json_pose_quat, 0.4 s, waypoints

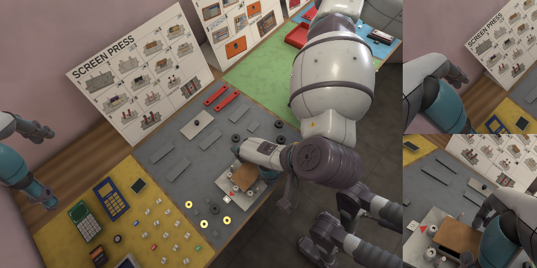R 478 242 59, 0 0 -100, 100 0 0, 30, tips 24 23 137, 24 93 138, 9 55 80. L 703 582 326, 0 0 -100, -95 30 0, 119, tips 21 14 152, 30 -130 154, 6 -130 154. Camera 395 442 648, 41 -26 -88, -68 -72 -10
{"right": {"position": [0.478, 0.242, 0.059], "rotation": [0.001, -0.707, -0.707, -0.001], "gripper": 0.030, "thumb": [0.024, 0.023, 0.137], "index": [0.024, 0.093, 0.138], "middle": [0.009, 0.055, 0.080]}, "left": {"position": [0.703, 0.582, 0.326], "rotation": [0.000, -0.590, 0.808, 0.000], "gripper": 0.119, "thumb": [0.021, 0.014, 0.152], "index": [0.030, -0.130, 0.154], "middle": [0.006, -0.130, 0.154]}}

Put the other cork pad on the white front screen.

{"right": {"position": [0.476, 0.240, 0.043], "rotation": [0.001, -0.704, -0.710, 0.004], "gripper": 0.015, "thumb": [0.024, 0.031, 0.135], "index": [0.025, 0.085, 0.136], "middle": [0.009, 0.056, 0.079]}, "left": {"position": [0.704, 0.582, 0.326], "thumb": [0.021, 0.013, 0.152]}}
